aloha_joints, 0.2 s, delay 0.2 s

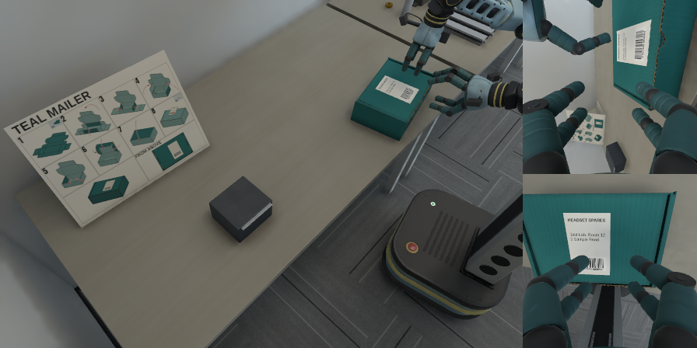R joints 22 8 -39 103 23 -110 134, 415 -50 905, 3 7 -100, 2 -100 -7, 46, tips 19 -31 132, 19 31 131, -19 31 131, -19 -31 131. L joints -28 27 -55 130 111 58 -109, 320 60 929, 91 -8 -41, -41 4 -91, 58, tips 18 37 131, 19 -37 131, -19 -37 131, -19 37 131. Torso joints 780. Base. Camera 276 957 1619, 33 -47 -81, -83 -56 -1
[-0.488, 0.477, -0.965, 2.265, 1.946, 1.020, -1.904, 0.52, 0.018, 0.037, 0.131, 0.019, -0.037, 0.131, -0.019, -0.037, 0.131, -0.019, 0.037, 0.131, 0.386, 0.146, -0.678, 1.804, 0.408, -1.927, 2.340, 0.42, 0.019, -0.031, 0.132, 0.019, 0.031, 0.131, -0.019, 0.031, 0.131, -0.019, -0.031, 0.131, 0.780, 0.000, 0.000, 0.000]

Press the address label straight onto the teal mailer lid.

[-0.489, 0.476, -0.965, 2.264, 1.945, 1.021, -1.904, 0.52, 0.019, 0.037, 0.131, 0.019, -0.037, 0.131, -0.019, -0.037, 0.131, -0.019, 0.037, 0.131, 0.313, 0.312, -0.505, 1.968, 0.550, -1.898, 2.197, 0.51, 0.019, -0.037, 0.132, 0.019, 0.037, 0.131, -0.019, 0.037, 0.131, -0.019, -0.037, 0.131, 0.780, 0.000, 0.000, 0.000]
